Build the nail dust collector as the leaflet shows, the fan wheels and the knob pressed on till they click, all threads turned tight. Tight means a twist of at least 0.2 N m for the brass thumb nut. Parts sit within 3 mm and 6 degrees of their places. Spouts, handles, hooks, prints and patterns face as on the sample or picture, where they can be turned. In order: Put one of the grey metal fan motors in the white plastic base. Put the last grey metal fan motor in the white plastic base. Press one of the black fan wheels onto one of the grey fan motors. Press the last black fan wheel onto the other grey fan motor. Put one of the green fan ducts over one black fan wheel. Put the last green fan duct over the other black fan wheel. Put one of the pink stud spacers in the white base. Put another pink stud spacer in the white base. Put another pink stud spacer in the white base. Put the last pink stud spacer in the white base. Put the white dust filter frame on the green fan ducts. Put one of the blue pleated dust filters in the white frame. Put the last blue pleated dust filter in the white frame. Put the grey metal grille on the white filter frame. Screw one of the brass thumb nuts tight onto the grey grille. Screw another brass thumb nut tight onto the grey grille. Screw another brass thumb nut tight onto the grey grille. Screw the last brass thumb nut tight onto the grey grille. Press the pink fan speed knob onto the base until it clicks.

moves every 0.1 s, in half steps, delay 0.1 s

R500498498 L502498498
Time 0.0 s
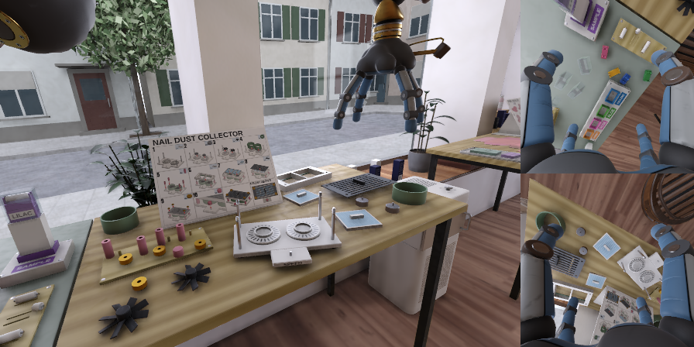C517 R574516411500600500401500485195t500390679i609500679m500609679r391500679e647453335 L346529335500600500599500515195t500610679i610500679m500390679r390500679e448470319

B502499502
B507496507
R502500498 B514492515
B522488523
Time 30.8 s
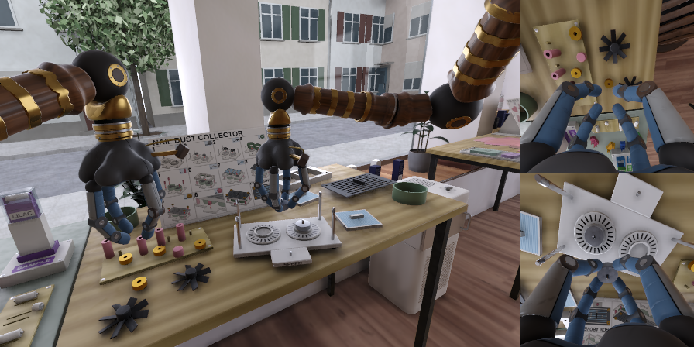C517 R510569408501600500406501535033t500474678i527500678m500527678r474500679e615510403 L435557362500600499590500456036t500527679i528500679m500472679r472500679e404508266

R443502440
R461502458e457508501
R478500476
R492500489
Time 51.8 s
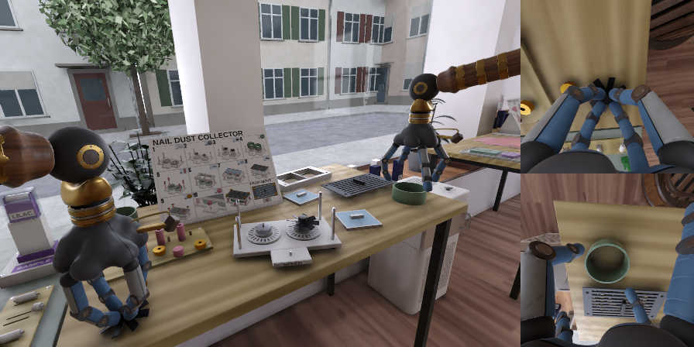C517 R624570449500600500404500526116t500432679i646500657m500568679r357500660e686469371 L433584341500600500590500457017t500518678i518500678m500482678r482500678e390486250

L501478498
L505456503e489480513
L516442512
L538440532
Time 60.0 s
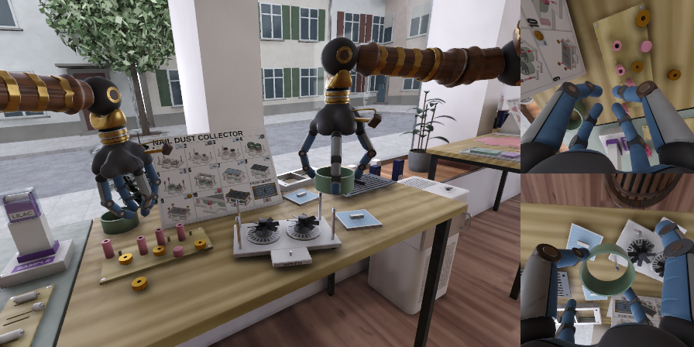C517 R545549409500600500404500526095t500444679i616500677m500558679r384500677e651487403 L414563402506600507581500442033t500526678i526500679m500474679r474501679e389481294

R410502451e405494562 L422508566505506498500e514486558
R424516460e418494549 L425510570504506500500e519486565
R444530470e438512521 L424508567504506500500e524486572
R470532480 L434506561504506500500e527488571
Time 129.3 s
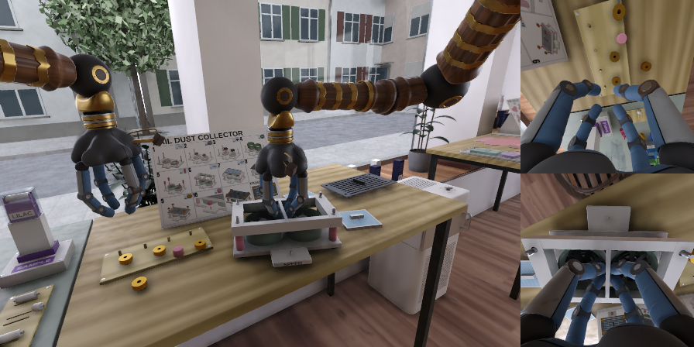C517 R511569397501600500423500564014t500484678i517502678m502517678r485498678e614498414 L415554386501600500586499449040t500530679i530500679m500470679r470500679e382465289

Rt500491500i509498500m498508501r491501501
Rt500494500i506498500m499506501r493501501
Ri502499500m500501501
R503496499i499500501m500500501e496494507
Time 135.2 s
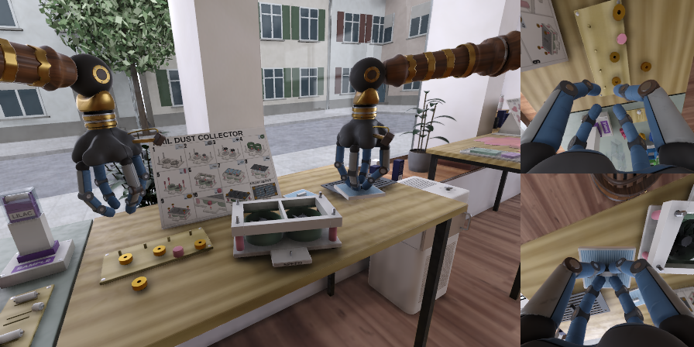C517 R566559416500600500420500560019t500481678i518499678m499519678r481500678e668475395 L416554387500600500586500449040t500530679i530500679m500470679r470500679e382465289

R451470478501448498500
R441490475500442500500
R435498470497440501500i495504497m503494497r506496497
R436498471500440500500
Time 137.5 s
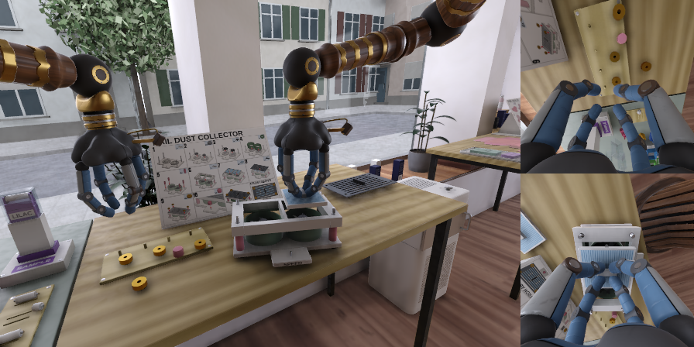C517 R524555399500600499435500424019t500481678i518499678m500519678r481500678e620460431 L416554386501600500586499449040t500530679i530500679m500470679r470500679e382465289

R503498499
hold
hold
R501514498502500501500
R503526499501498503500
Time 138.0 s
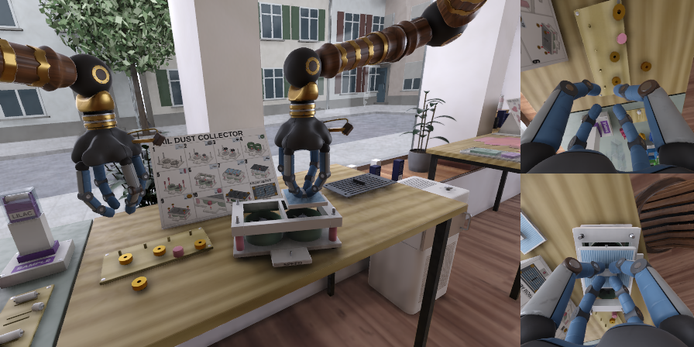C517 R524555399500600499435500424019t500481678i518499678m500519678r481500678e620460431 L416554386501600500586499449040t500530679i530500679m500470679r470500679e382465289

R503526499
R503522499
R501518498
R501512498
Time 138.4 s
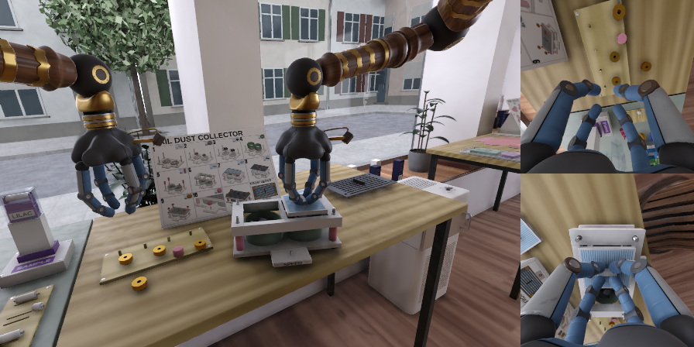C517 R524561399499600500435499424019t500481678i518499678m500519678r481500678e621463430 L416554386501600500586499449040t500530679i530500679m500470679r470500679e382465289

R501506498
hold
hold
hold
R502508496
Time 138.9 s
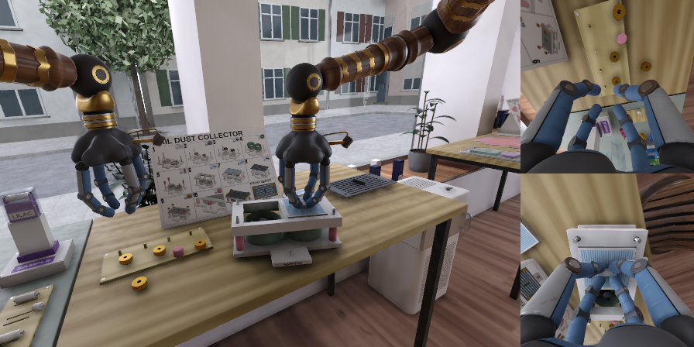C517 R524563399499600500435499424019t500481678i518499678m500519678r481500678e620464430 L416554386501600500586499449040t500530679i530500679m500470679r470500679e382465289

R501516498i496503499m503495498r505497498
R503516499t500501499i499501499m501498499r502499499
R503512499t500499500i501500500m500501500r499500500
R501506498t500499500m500501500r499500500
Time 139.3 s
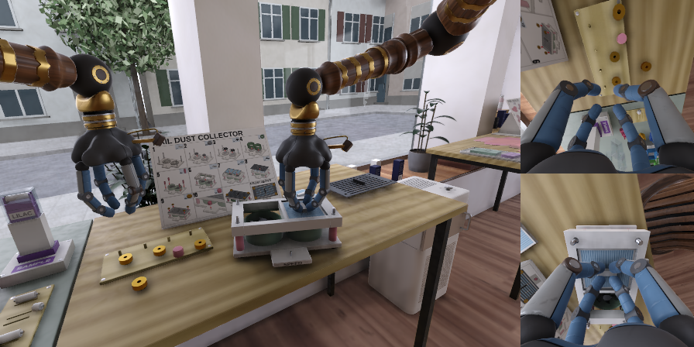C517 R524566399499600500435499424019t500481678i518499678m500519678r481500678e620466429 L416554386501600500586499449040t500530679i530500679m500470679r470500679e382465289

Rt500498500i502501500m500502500r498500500
Rt500497500i503501500m501503500r497499500
Rt500496500i504501500m501504500r496499500
Rt500498500i503500500
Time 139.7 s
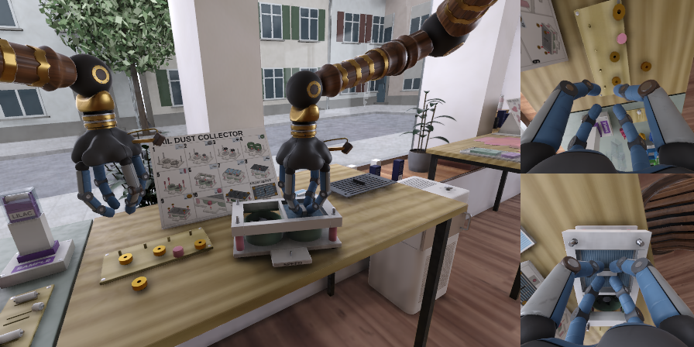C517 R524566399499600500435499424024t500478678i520499678m499521678r479501678e620466429 L416554386501600500586499449040t500530679i530500679m500470679r470500679e382465289

R503496499t500498500i503500500m500503500r497500500
R502488501i503500500
R502476505t500498501i503500501
R504462515m500501501
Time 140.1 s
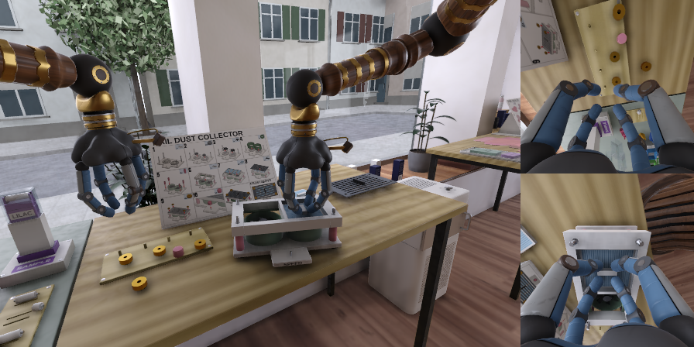C517 R524565399499600500435499424030t500475678i524499678m500525678r475500678e620466429 L416554386501600500586499449040t500530679i530500679m500470679r470500679e382465289

R506456532500498500500t500498501i502501501m500502501r498500501
R512468562501490498500
R514486585501484498500m500501500
R515504597500480500500i501500500r499500500e513462504
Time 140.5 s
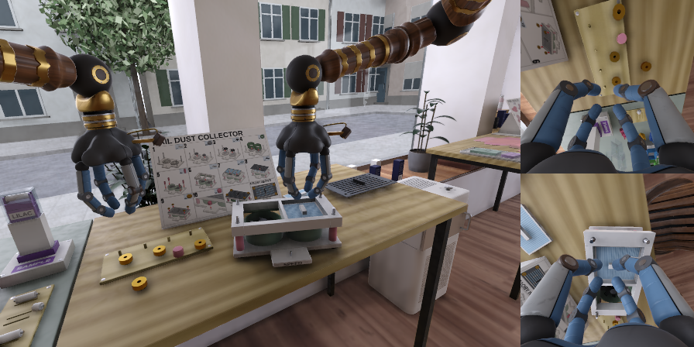C517 R526558407499600500438500422034t500473679i526500679m500526679r473500679e623458431 L416554386501600500586499449040t500530679i530500679m500470679r470500679e382465289

R516516597500478500500
R516522595500478500500
R515526592500478500500
R516526593502476501500
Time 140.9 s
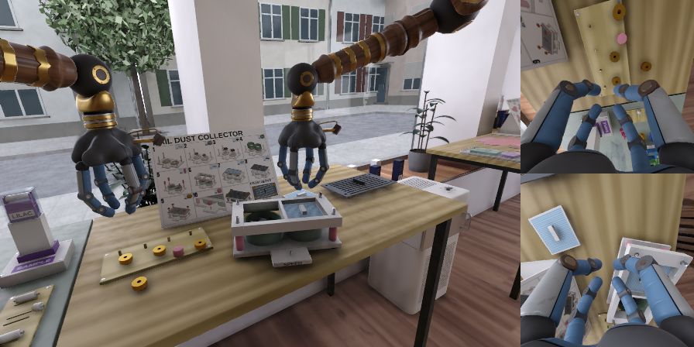C517 R529561428500600499451499413034t500473679i527500679m500527679r473500679e626452431 L416554387501600500586499449040t500530679i530500679m500470679r470500679e382465289

R516526593502476501500
R515526592502478501500e484500505
R515528588502478501500
R514528576502480501500
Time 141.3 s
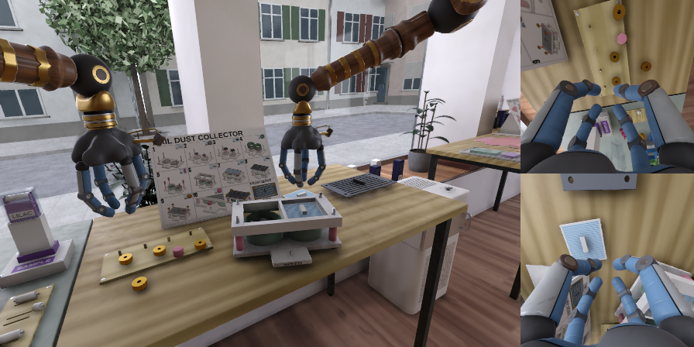C517 R532567449500600499467499406034t500473679i527500679m500527679r473500679e625452432 L416554386500600500586500449040t500530679i530500679m500470679r470500679e382465289

R510526556503484499500
R505522531503490499500
R501518512
R502508501502498501500
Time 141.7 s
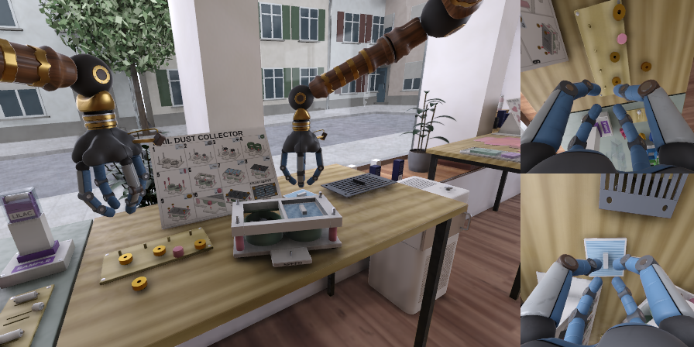C517 R534573462500600499479499402034t500473679i527500679m500527679r473500679e622455432 L416554387500600500586500449040t500530679i530500679m500470679r470500679e382465289

hold
hold
hold
R501512498
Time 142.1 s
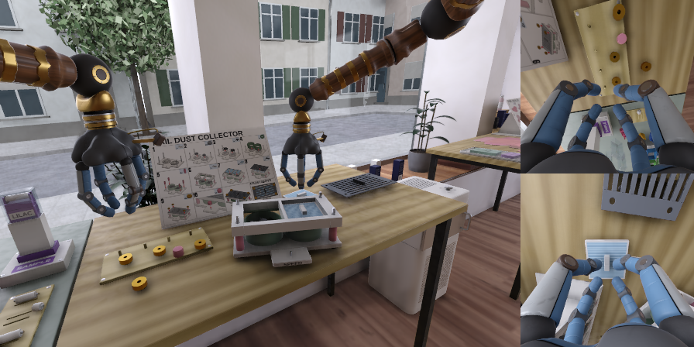C517 R534574463500600499480499402034t500473679i527500679m500527679r473500679e622455432 L416554386500600500586500449040t500530679i530500679m500470679r470500679e382465289

R501526498
R501534498e482520500
R499536497t500503500i497500500m500497500r503500500
R499530497t500505500i495500500m500495500r505500500
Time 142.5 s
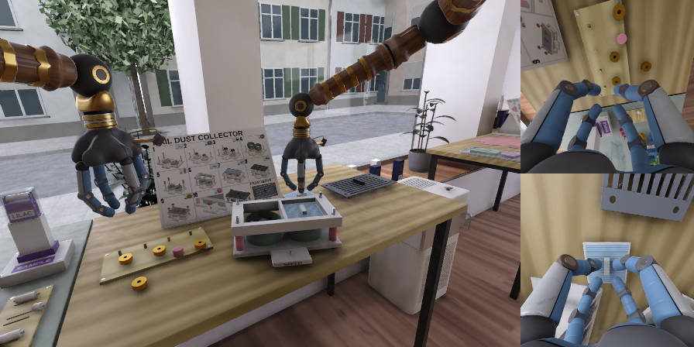C517 R534579463500600499480499402034t500473679i527500679m500527679r473500679e621458432 L416554387501600500586499449040t500530679i530500679m500470679r470500679e382465289

R501520498t500505500i495500500m500494500r505500500
R501508498t500505500i495500500m500494500r505500500
Rt500505500i495500500m500494500r505500500
Rt500505500i495500500m500500499r505500500
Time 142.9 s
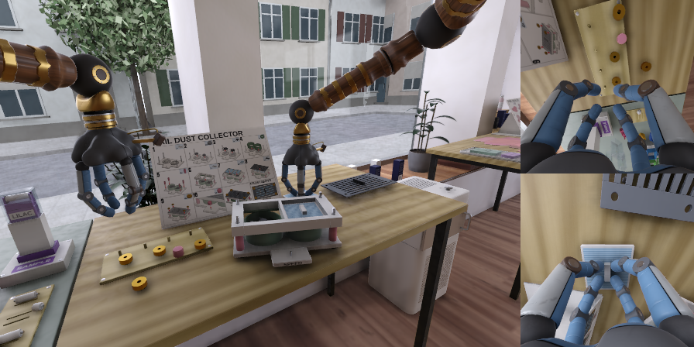C517 R534584463500600500480500402024t500478679i523500679m500522679r477500679e619461431 L416554387501600500586500449040t500530679i530500679m500470679r470500679e382465289

Rt500500499i494500500r503500500
Rt500503498i496499497m500494497r504500497
Rt500505497i493499496m500488496r507500496
Ri494499496m500490496r507501496
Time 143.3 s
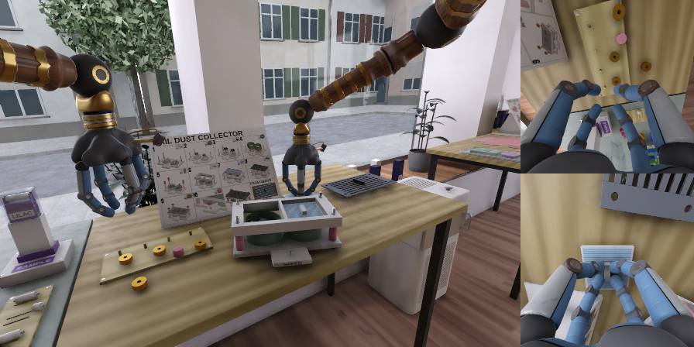C517 R534584463500600500480500402021t500480679i519501680m500521679r480500680e619461431 L416554386501600500586499449040t500530679i530500679m500470679r470500679e382465289

Ri494498497m498492497
R502500496
R502490496
R501478494
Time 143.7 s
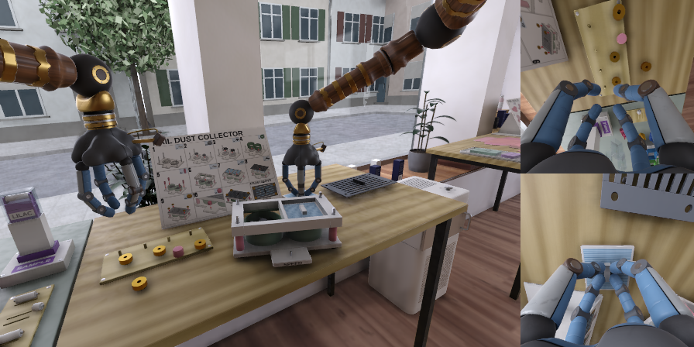C517 R534584463500600500480500402017t500481678i519501678m501518679r482499678e619461431 L416554386501600500586499449040t500530679i530500679m500470679r470500679e382465289

R501456489
R503440477502498501500i494497497m497494497r506503497e515460505
R507436450502486501500
R505442422500474500500
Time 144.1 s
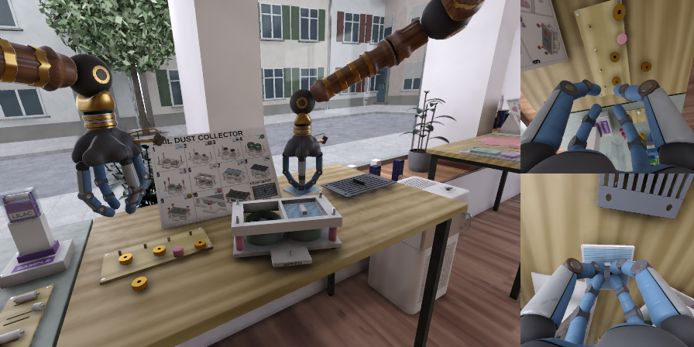C517 R534574459499600501482501402017t500481679i519501678m501518679r481499678e622455432 L416554387501600500586499449040t500530679i530500679m500470679r470500679e382465289

R495446411498464499500
R482446411498460499500
R468448412498458499500
R458454414498458499500i494496497r505504498e458468517
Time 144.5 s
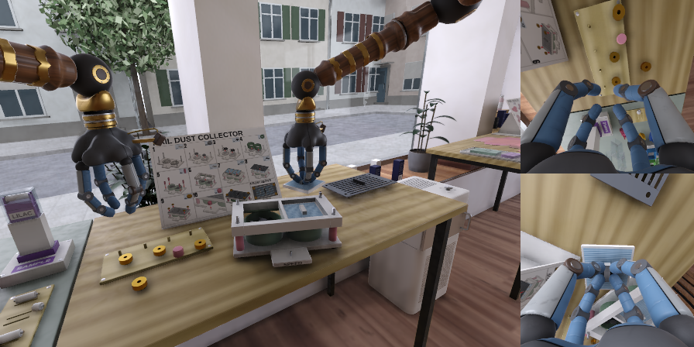C517 R533563443499600501505501400017t500481679i519501678m501518679r481499678e627447432 L416554386500600500586500449040t500530679i530500679m500470679r470500679e382465289

R449468414498458499500
R441482413498458499500
R435492414498458499500
R432494417500458500500e412504516
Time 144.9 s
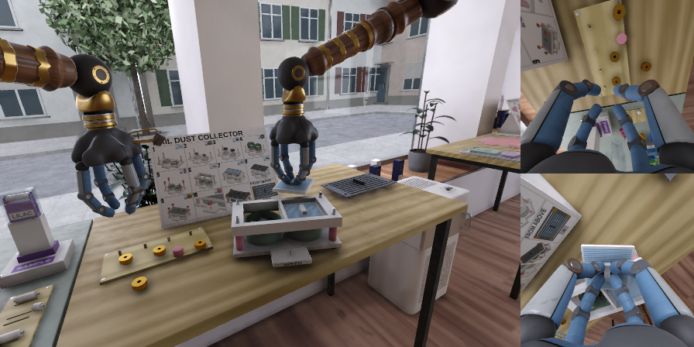C517 R520556422500600500540500408017t500481679i519501678m501518679r481499679e616442436 L416554386501600500586499449040t500530679i530500679m500470679r470500679e382465289

R431494419500458500500i494495497m496494497r506504497e404504513
R432494422500460500500e409510508
R437496429499464502500e413506504
R448496438497468501500e424504500
